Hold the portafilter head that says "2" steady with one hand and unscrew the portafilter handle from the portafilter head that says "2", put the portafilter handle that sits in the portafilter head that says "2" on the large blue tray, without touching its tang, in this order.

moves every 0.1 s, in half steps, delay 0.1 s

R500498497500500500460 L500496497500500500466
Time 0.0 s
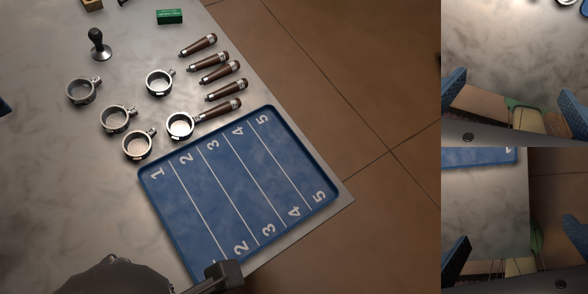C564 R491604244500600500565500424110e536569127 L421604322500600500565500424110e298568347

R500494506504512504460 L516506501501502499500
R502488518510530513460 L543522508503502497500
R503480534516554524460 L571542516504504496500
R506474548520572534479e504516493 L595556522504506493500e581506514
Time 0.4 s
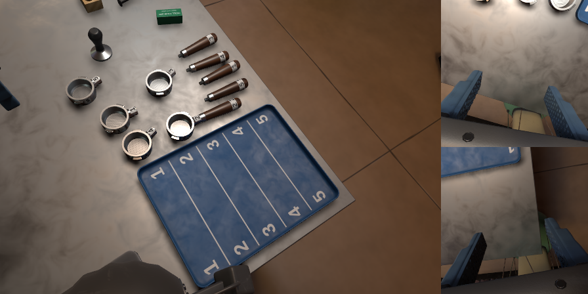C564 R491602246495600505554507416061e536569127 L426607324501600501565500424076e302568348

R507468556521582542500e504516493 L611564526506508491500e592508514
R505464558516584549500e506520494 L615566528507508490500e599512512
R505460558511584555500e506524497 L616568529507508490500e603518511
R507462556507580559500e506526500 L616568529508508489500e605522507
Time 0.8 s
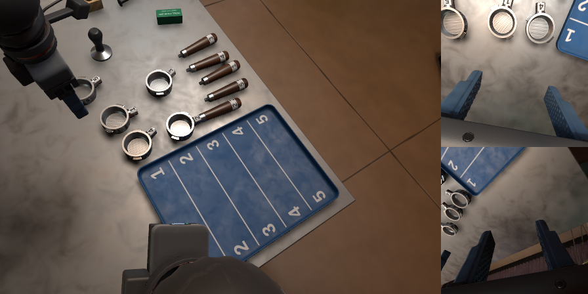C564 R492596259473593526494525403050e537572125 L449621330507600504560499420076e318570350

R504462557503576564500e506528503 L615566528508508489500e605526504
R505460558498574568500e507530507 L618568528508508489500e608530501
R507460556496566571500e507530513 L609564528507508490500e602532498
R507460556491562575500e506530514 L602562527507508490500e596534496
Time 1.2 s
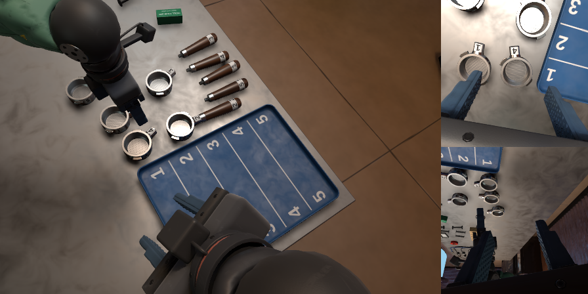C564 R494589271453576546437508423050e537576124 L473636336513599508556499417076e338574351

R507460554487556577500 L582562521507508490500e576540496
R505460552484550577500 L561566517508508489500e558542498
R504464545486538567500 L534562514507506490500e540536499
R502472535488528555500 L519558510504504493500e530538501
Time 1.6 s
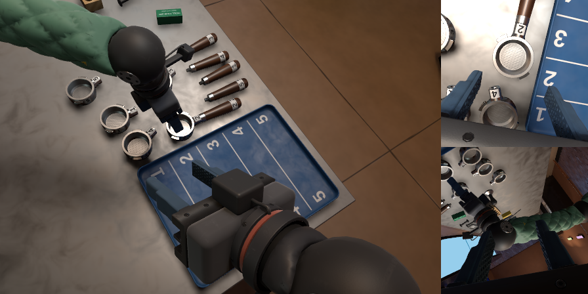C564 R496582282439552560421461453050e538580125 L489650341520597511551500414076e352580350

R500482520493516533500 L509540506504502496500
R499492507497508514500
L499500499
R497496497
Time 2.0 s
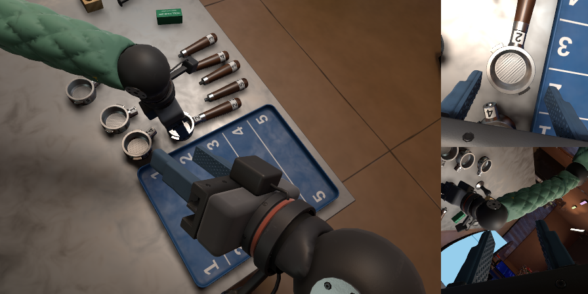C564 R497579286436542565426443464050e539582127 L491657342522597513550500413076e354584350

hold
hold
hold
R496496499 L499496499
L496494499
